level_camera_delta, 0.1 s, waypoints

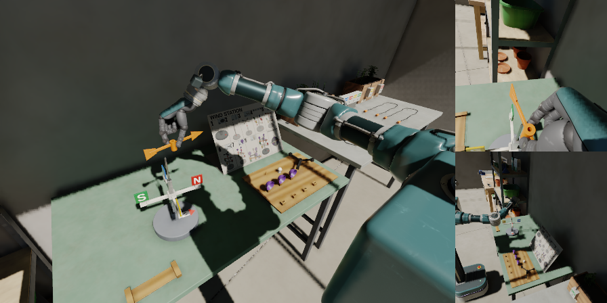R -157 341 547, 0 92 -38, -100 1 3, 5, tips 15 34 124, 15 62 126, 7 45 64, -10 42 57, -22 42 52. Base. Camera 683, 1 56 83, 100 -2 0

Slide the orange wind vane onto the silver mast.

R478501490500490501495t501511497i502488497m500499501r500501499l500500500 B500500500
